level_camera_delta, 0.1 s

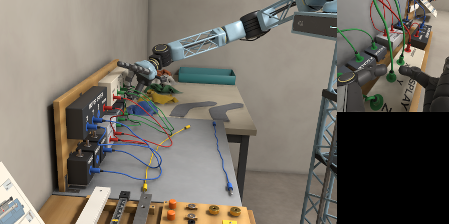R -153 354 1394, -48 42 -77, -4 -89 -46, 25, tips 0 -25 158, 30 123 158, 0 23 160, -30 120 161. Base. Camera 529, 1 30 95, 100 -4 0

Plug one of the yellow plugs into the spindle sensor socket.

R505499502500500500499t500500500i500501499m500500500r500505496 B500500500
